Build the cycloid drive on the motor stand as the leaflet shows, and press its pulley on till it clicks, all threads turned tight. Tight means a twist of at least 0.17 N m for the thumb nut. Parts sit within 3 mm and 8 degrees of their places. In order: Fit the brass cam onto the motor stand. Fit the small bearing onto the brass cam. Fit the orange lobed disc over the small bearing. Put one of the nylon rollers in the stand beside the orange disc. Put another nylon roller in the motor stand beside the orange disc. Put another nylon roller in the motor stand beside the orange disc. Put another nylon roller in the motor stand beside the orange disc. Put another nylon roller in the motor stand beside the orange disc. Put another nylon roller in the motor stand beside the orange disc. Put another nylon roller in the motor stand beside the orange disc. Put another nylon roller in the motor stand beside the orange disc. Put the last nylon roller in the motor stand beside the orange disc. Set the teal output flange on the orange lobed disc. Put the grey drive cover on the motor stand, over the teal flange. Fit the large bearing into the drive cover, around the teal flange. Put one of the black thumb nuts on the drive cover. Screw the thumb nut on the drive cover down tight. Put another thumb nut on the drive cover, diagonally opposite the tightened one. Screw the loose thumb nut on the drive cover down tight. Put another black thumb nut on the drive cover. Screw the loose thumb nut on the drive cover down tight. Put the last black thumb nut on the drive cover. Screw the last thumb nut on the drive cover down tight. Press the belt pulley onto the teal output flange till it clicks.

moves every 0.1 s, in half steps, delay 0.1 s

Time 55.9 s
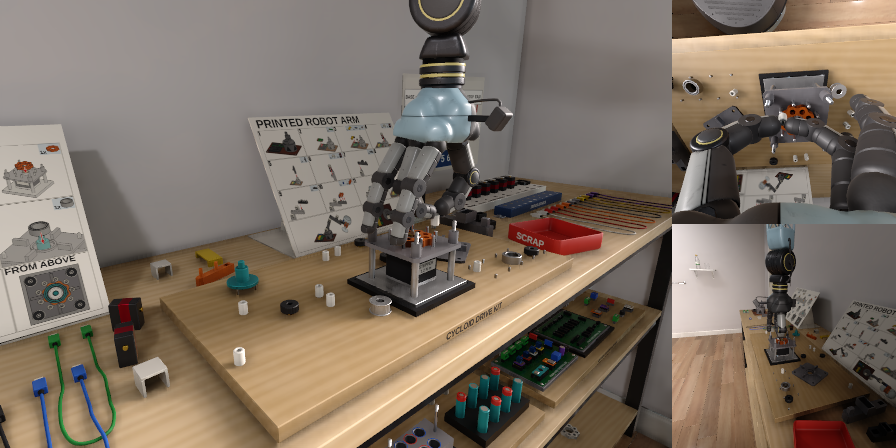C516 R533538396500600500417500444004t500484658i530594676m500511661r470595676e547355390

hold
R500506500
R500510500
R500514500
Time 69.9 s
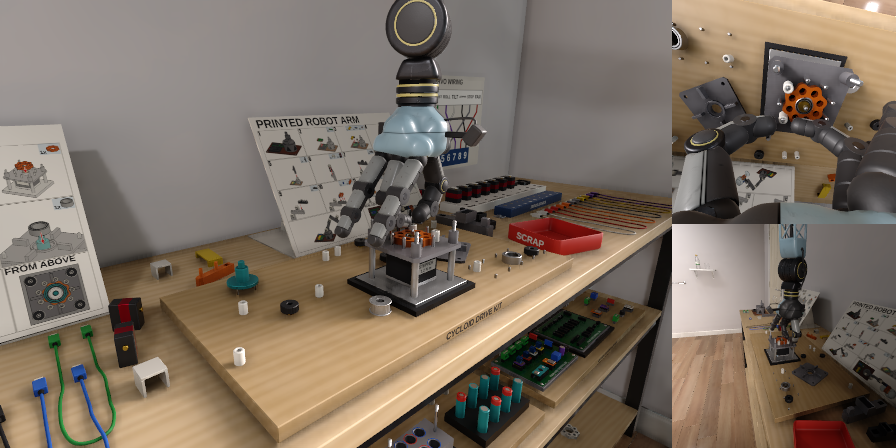C516 R527543405500600500431500428017t500478658i530624657m500519660r470624658e547361398

R487450493500494500500
R470452486500486500500
R452468478500478500500e498480465
R430484465500468500500e484500456
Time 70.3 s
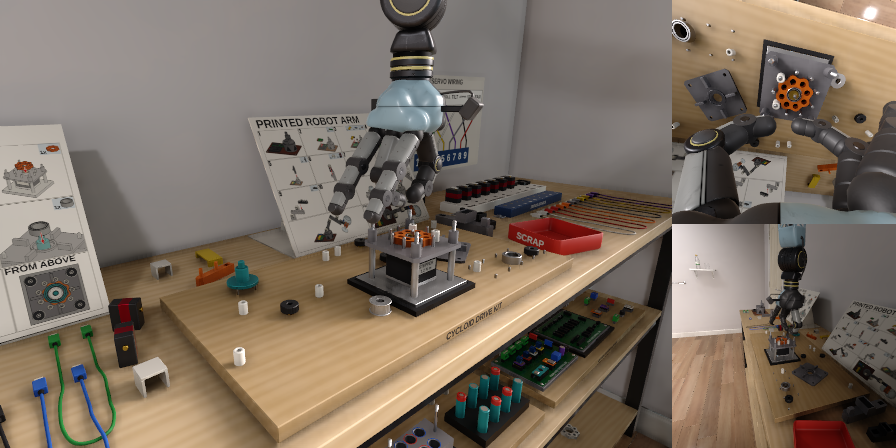C516 R523535403500600500436500423018t500478658i530624657m500519660r470624657e549354395

R413498455500460500500e476516458
R403516452500456500500e469536467
R406536454500456500500
R415556459500462500500
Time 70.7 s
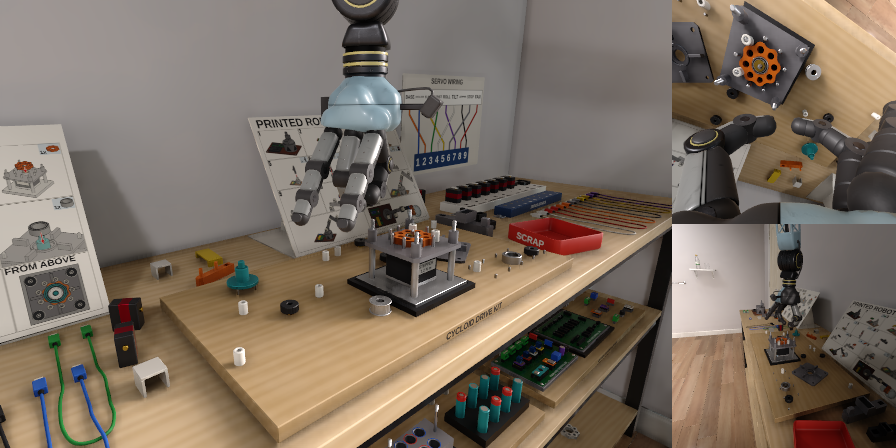C516 R505535394500600500460500408018t500478658i530625657m500519660r470624657e545356387

R430568465501468502500
R451570476501478502500
R470562486501486502500
R487546493499494503500
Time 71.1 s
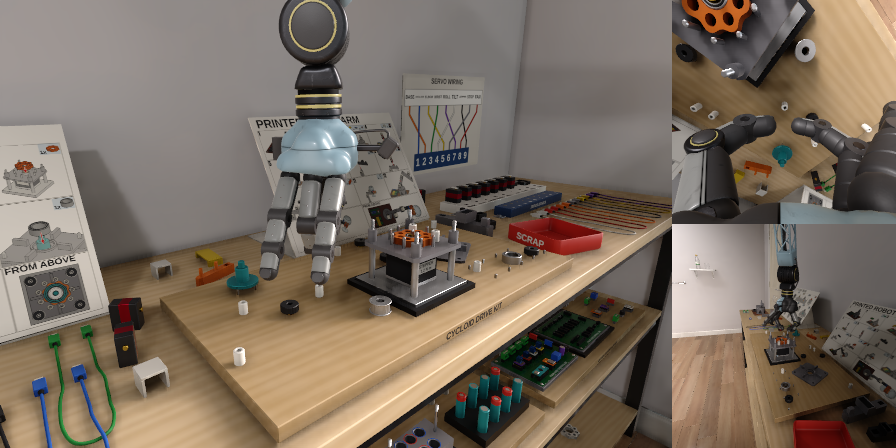C516 R492549388501600500479500402018t500478658i530625657m500519660r470624657e537372384

R495530496
R502514499
R500504500
hold
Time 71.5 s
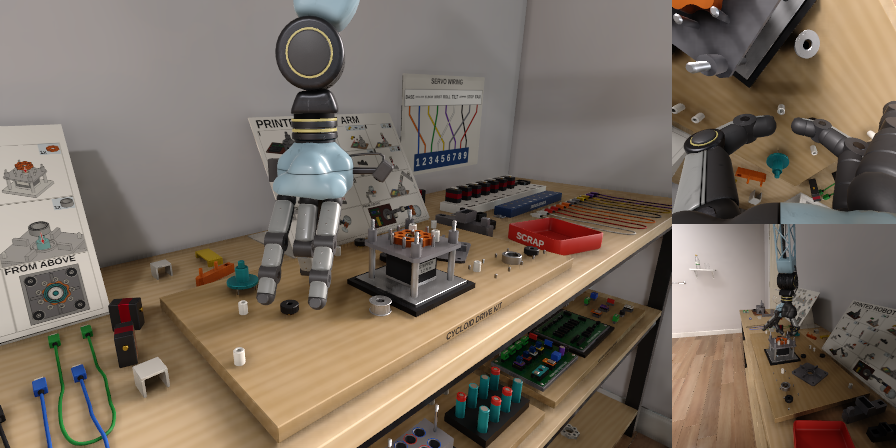C516 R491554387500600500481500402018t500478658i530625657m500519660r470624657e535379384

hold
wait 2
R501508502500498500500
R499518503
R500532504
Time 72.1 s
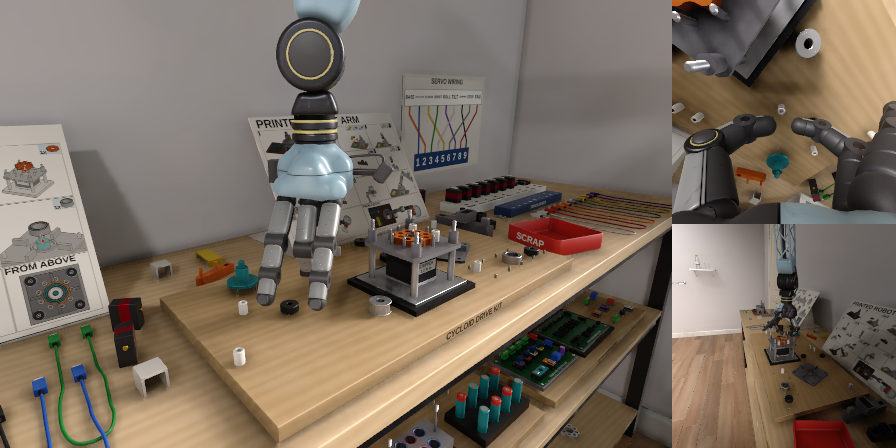C516 R491555387500600500482500402018t500478658i530625657m500519660r470624657e535379384

R499538503
R503534501
R500524500
hold
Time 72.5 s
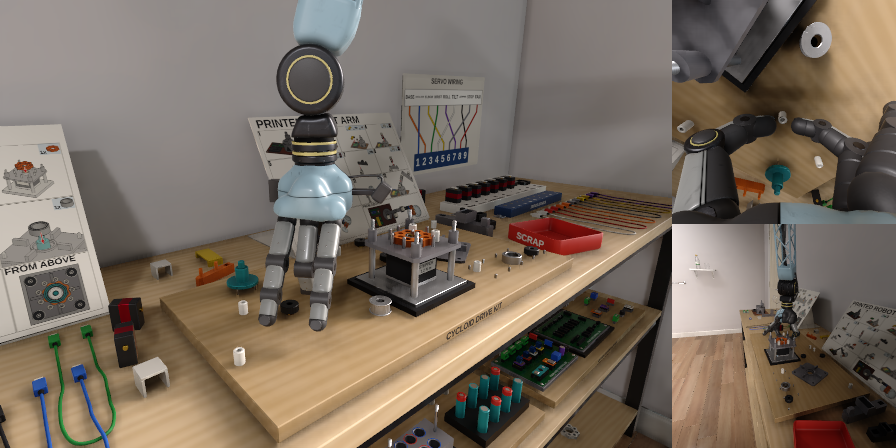C516 R491562388500600500482500402018t500478658i530625657m500519660r470624657e534385385

hold
R502500499
hold
hold
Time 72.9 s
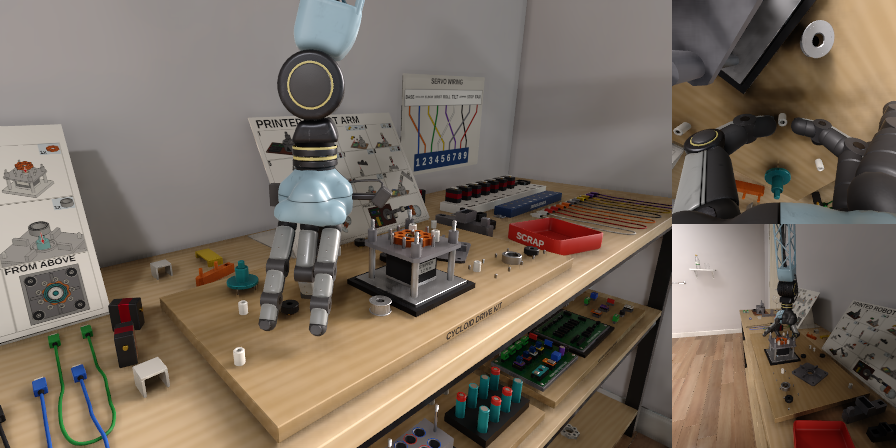C516 R491563387500600500482500402018t500478658i530625657m500519660r470624657e534387385

Rt500504500m500496500
Rt500506500m500495500
Rm500495500
R501500502t500504500m500495500
Rt500503500m500495500
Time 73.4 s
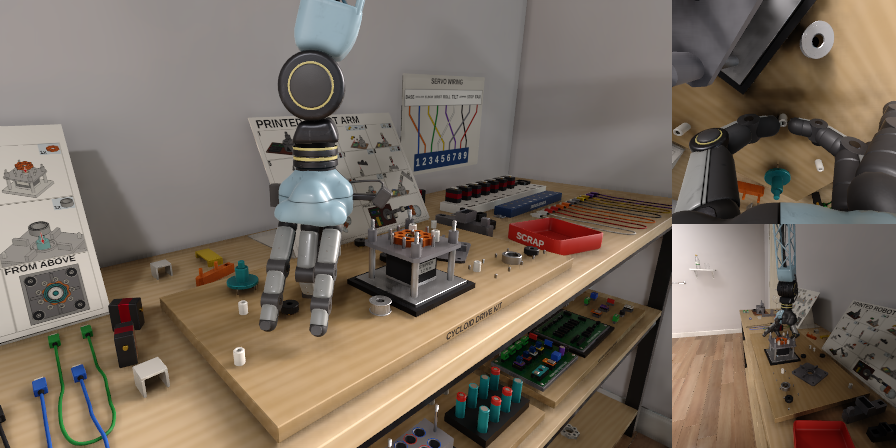C516 R491563387500600500482500402008t500483658i530625657m500515660r470624657e534387385

Rt500504500m500495500
Rt500501498i500499501m500496497r500499501
Ri500494505m500495496r500495505
Rt500503497i500493506m500493496r500494505
Ri500492506r500493506
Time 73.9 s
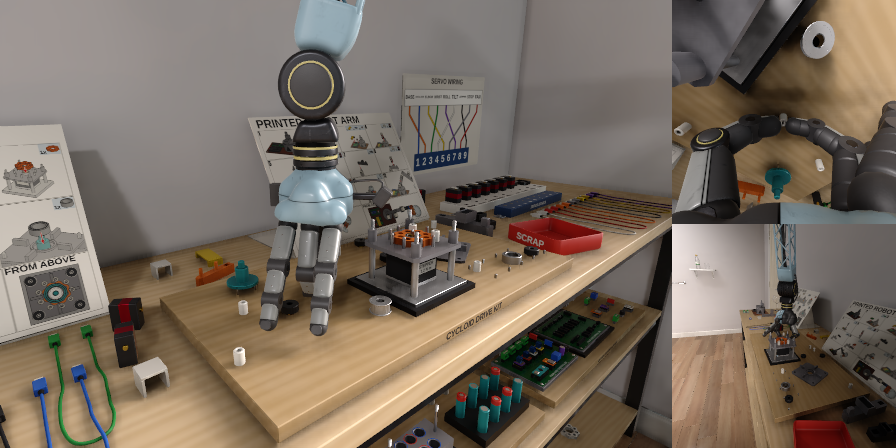C516 R491563388500600500482500402005t500484658i530623658m500512660r470623658e534387385

Rt500505498i500492506
Ri500492505m500493497r500494505
Ri500493505r500494504
R500500500t500506497i500493505m500492496r500496503
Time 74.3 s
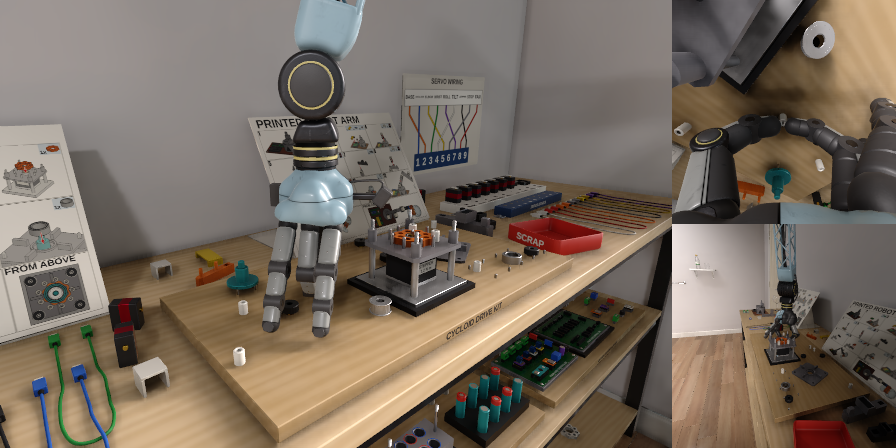C516 R491563388500600500482500402004t500484658i530613666m500512660r470616664e534387385

R500492500i500494504m500491496r500498502
R502482499t500507497i500493504m500490495r500495503
R504460500500498500500m500489495r500497502
R509442500500496500500t500508496i500494503m500489494
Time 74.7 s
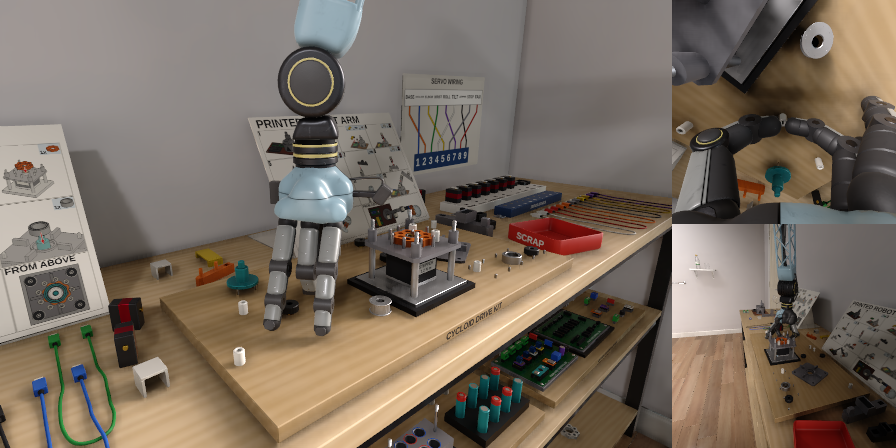C516 R491562388500600500482500402004t500484658i530605671m500512660r470611668e534385385

R523430501500486500500i500494503m500488493r500503498
R541430501500474500500i500494503
R564432502500460500500
R582438502499450498500
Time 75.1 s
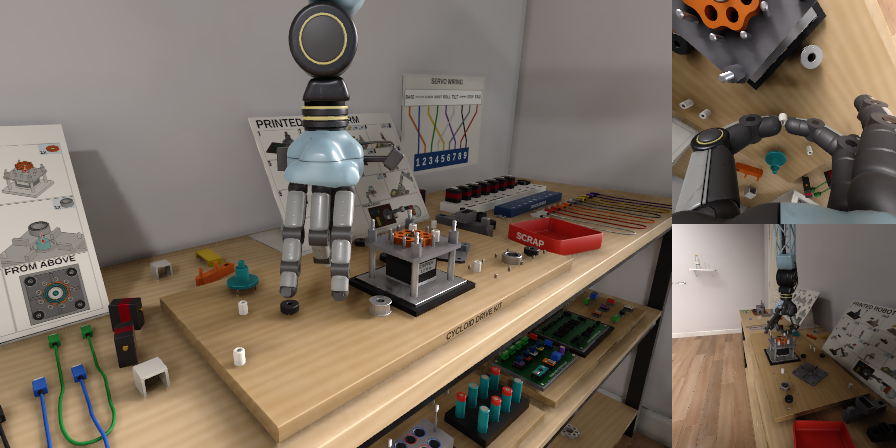C516 R495549387499600500491500400004t500484658i530598675m500511660r470606672e538372386

R593444501499444498500i500498501r500502499
R593452501499444498500
R587466502499446498500
R577484500499452498500
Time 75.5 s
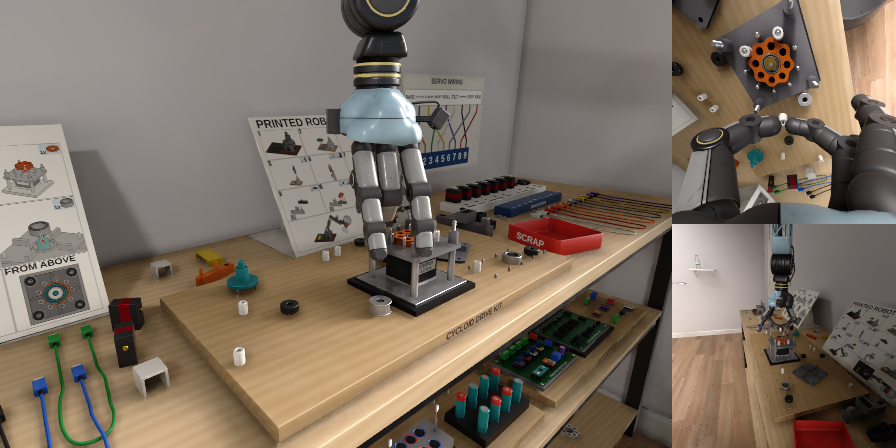C516 R513537388499600500528500404004t500484658i530596676m500511660r470607671e545357389

R560498503500464500500
R546508501500474500500
R527512500502484499500
R513516500
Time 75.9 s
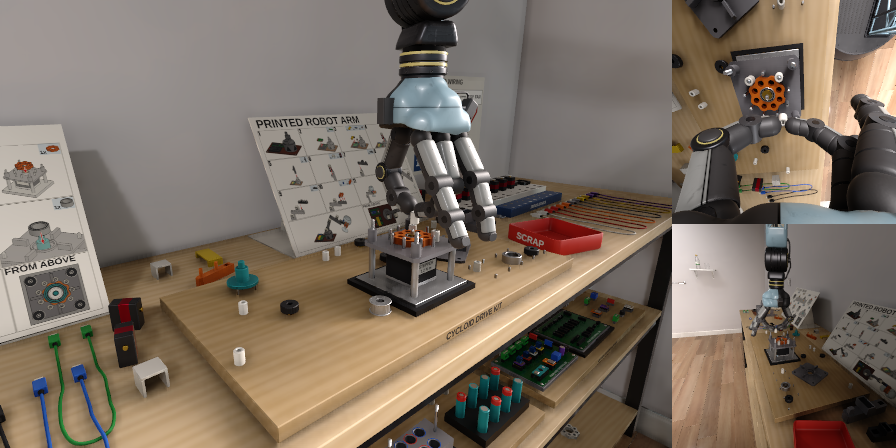C516 R526536388499600500554500416004t500484658i530596676m500511660r470608670e547353389

R503512501499498498500
hold
hold
hold
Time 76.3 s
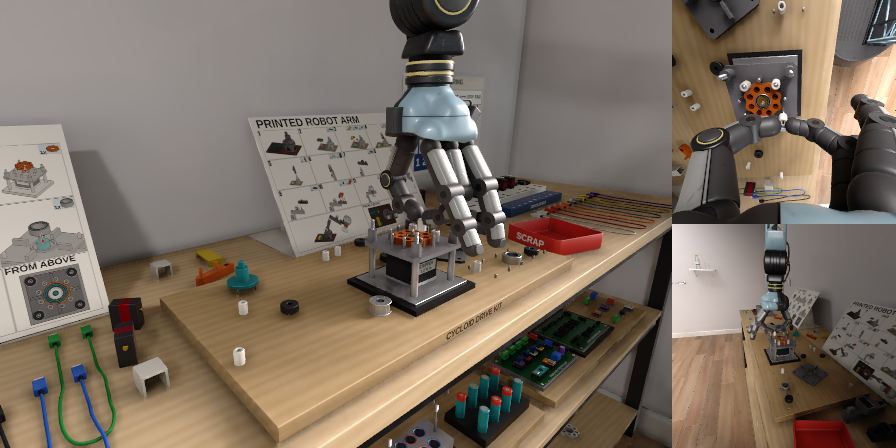C516 R527538388500600500557500418004t500484658i530595676m500511660r470608670e546355389

hold
hold
R500500500
hold
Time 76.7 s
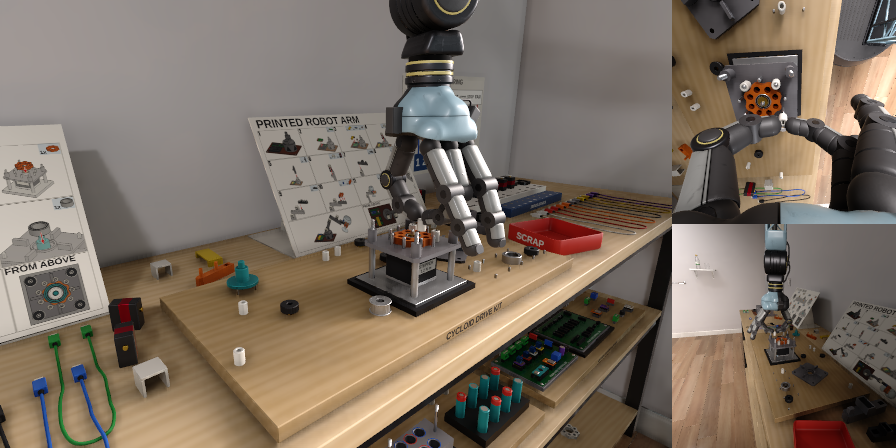C516 R527538388500600500557500418004t500484658i530595676m500511660r470608670e546355389

hold
R500502500
R500504500
R500506500
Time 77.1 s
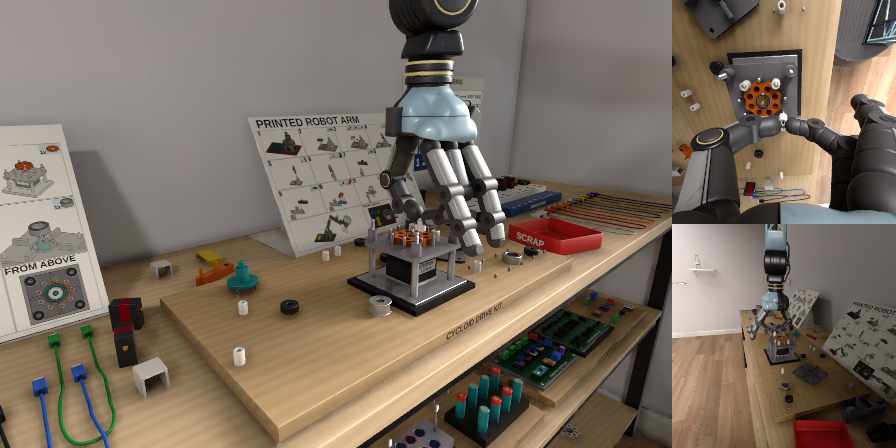C516 R527538388500600500557500418004t500484658i530595676m500511660r470608670e546355389

R500508500
R500512500
R500514500
R500510500
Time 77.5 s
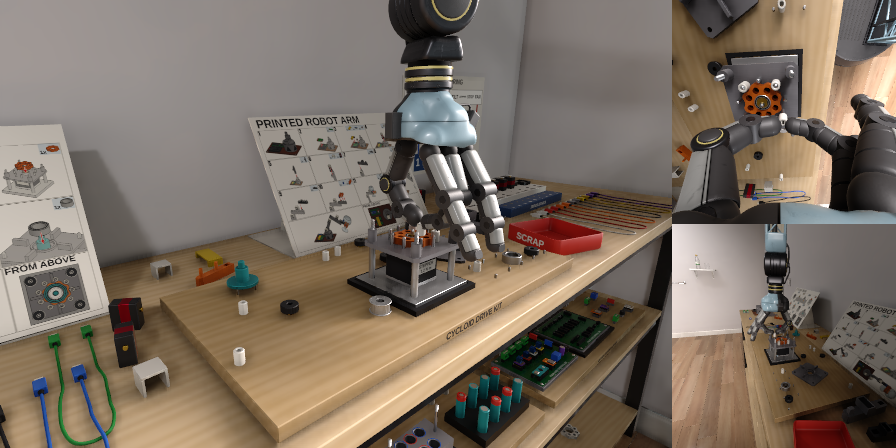C516 R527540388500600500557500418004t500484658i530595676m500511660r470608670e545357389

hold
R503500501
hold
hold
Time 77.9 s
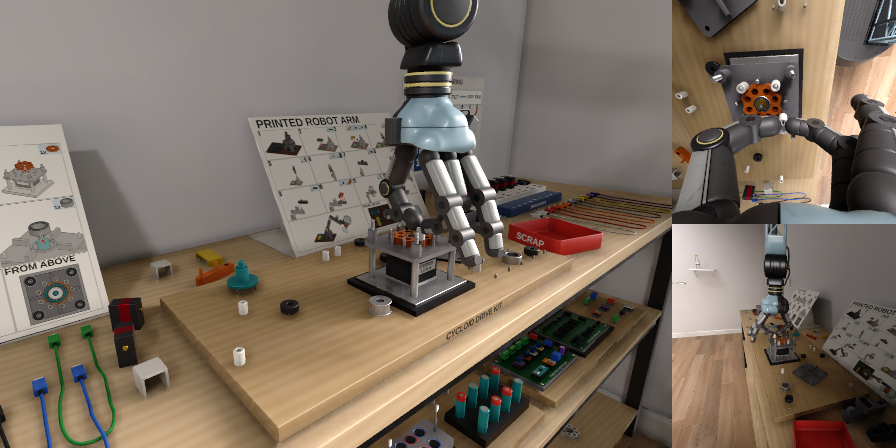C516 R527541388500600500557500418004t500484658i530595676m500511660r470608670e545358388

R500500500
hold
R500504500
R500510500
R500514500
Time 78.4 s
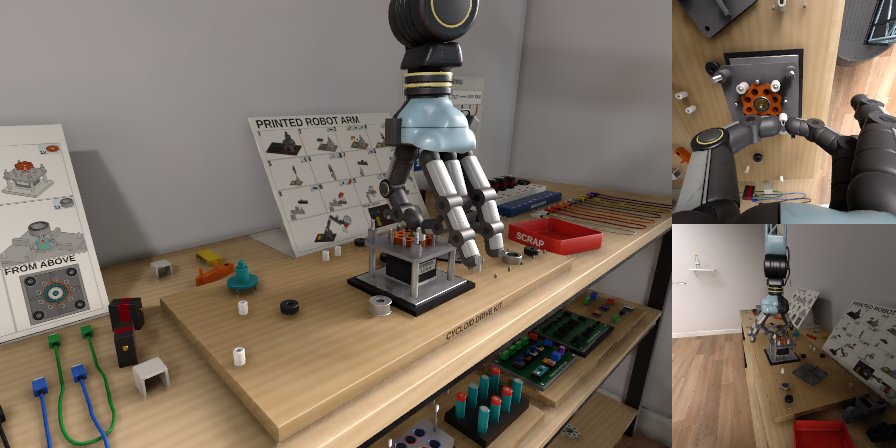C516 R527542388500600500557500418004t500484658i530595676m500511660r470608670e544358388

R500516500
R501512502
hold
hold
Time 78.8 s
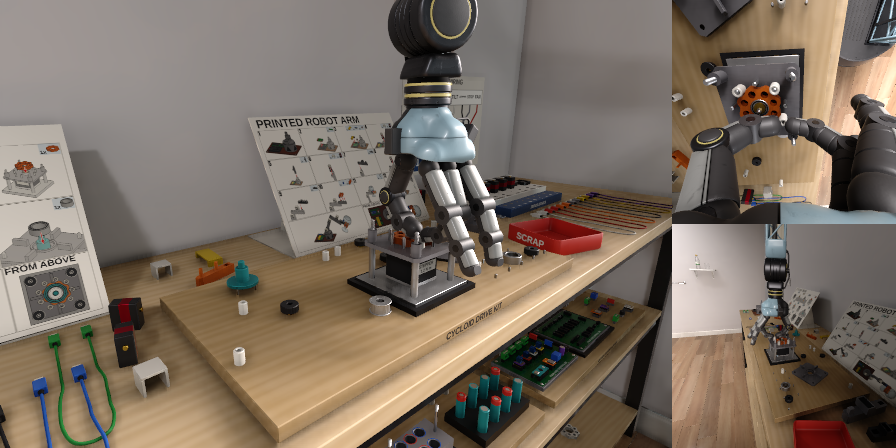C516 R527545388500600500557500418004t500484658i530595676m500511660r470608670e543361388

hold
Rt500504498m500494497
Rt500499500m500499500
Rm500501500
hold
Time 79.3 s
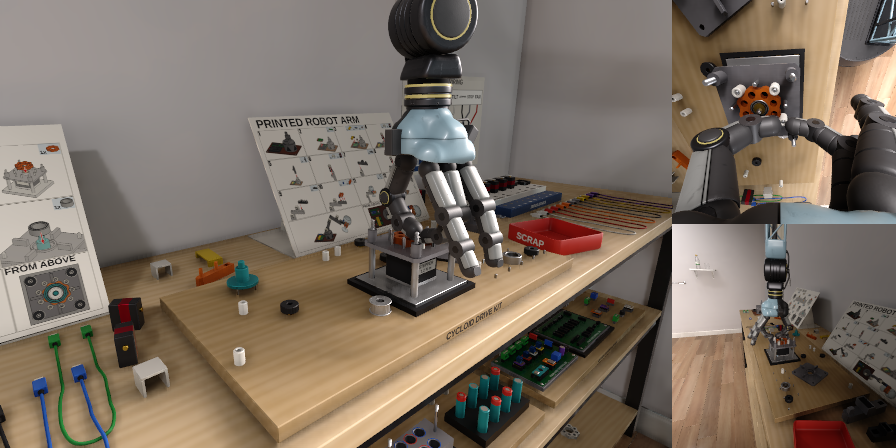C516 R527545388500600500557500418004t500484658i530595676m500512661r470608670e543361388

R500500500t500498500m500502500
Rt500498500m500502500
Rt500495500i500510495m500506500r500506496
Ri500518490r500509494
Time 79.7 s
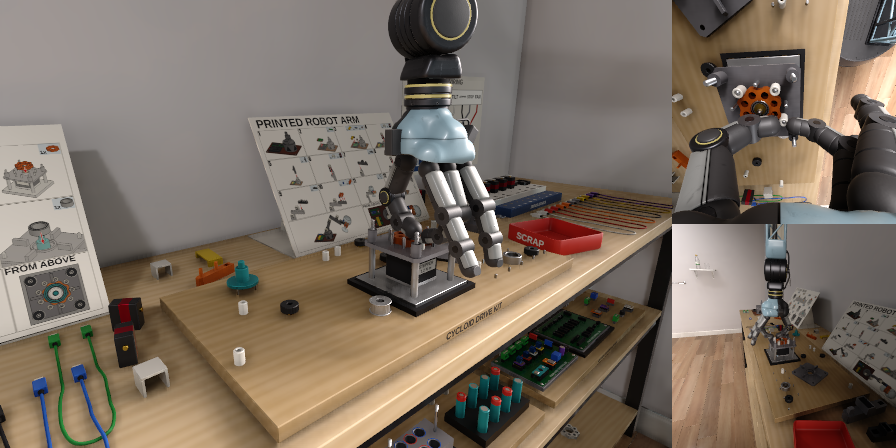C516 R527545388500600500557500418007t500483658i530595676m500513661r470608670e543361388

Ri500522486r500512491
Ri500516489r500510492
Ri500512491r500509493
Ri500507494
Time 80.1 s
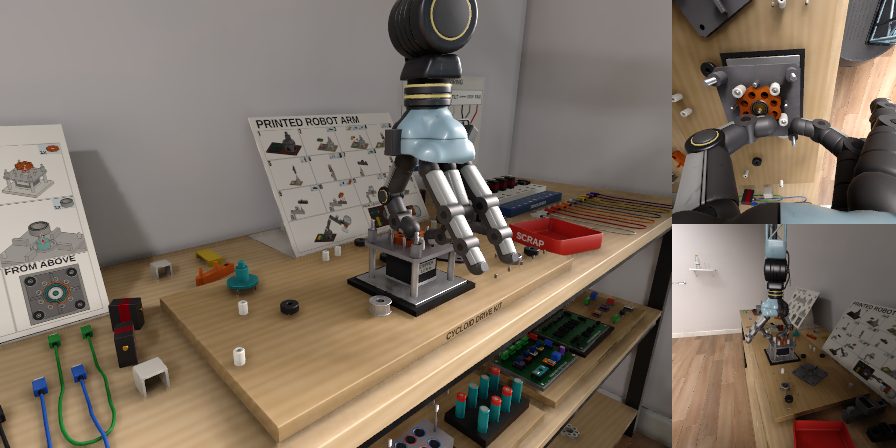C516 R527545388500600500557500418016t500479658i530617663m500518661r470619662e543361388

Ri500504496r500503497
Rr500503497
Ri500503497
Ri500503497r500504496
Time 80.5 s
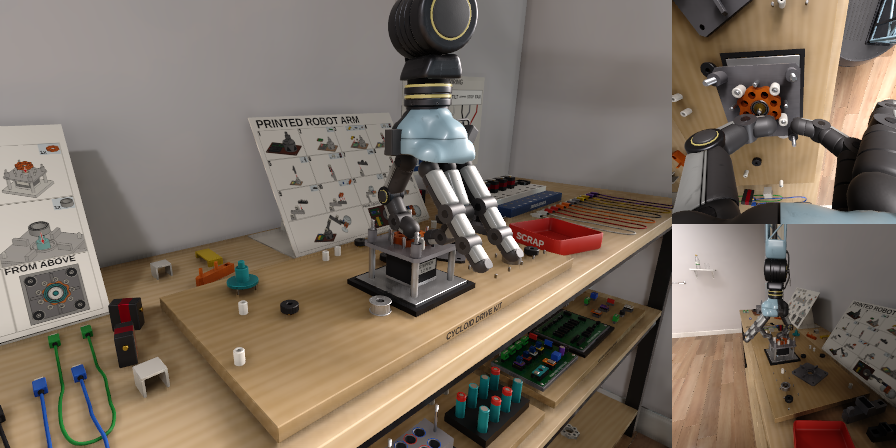C516 R527545388500600500557500418017t500479658i530619662m500518661r470621660e543361388

Ri500503497
R500498500m500501500
R500488500i500503497r500505496
R503476501i500503497
R507458505500504500500r500503497
R518446513500508500500i500505496
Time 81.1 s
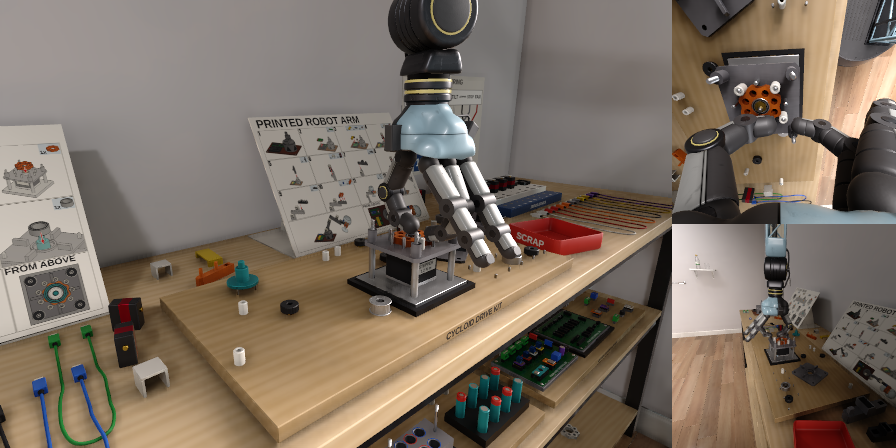C516 R527543388500600500557500418017t500479658i530616664m500519661r470624657e544359388

R537454528500518500500i500506495
R556472543500526500500
R574496560500536500500i500505496
R587516567500542500500i500505496
